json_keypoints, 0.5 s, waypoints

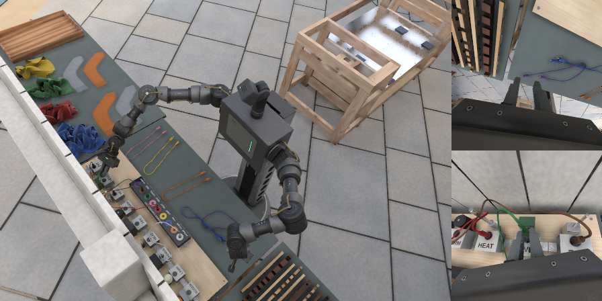R 764 -400 104, 67 21 -71, 29 -96 0, 12. L 463 429 242, -34 -6 -94, 18 -98 0, 27. Base. Camera 923 640 1745, -41 -38 -83, -77 63 9
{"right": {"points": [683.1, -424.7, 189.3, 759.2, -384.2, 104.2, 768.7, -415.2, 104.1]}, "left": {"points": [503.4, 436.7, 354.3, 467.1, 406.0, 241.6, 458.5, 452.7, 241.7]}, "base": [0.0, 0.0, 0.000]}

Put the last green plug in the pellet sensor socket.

{"right": {"points": [681.1, -418.4, 176.0, 760.3, -383.9, 92.1, 766.2, -403.2, 92.1]}, "left": {"points": [503.3, 436.5, 354.5, 467.0, 405.8, 241.8, 458.4, 452.5, 241.9]}}
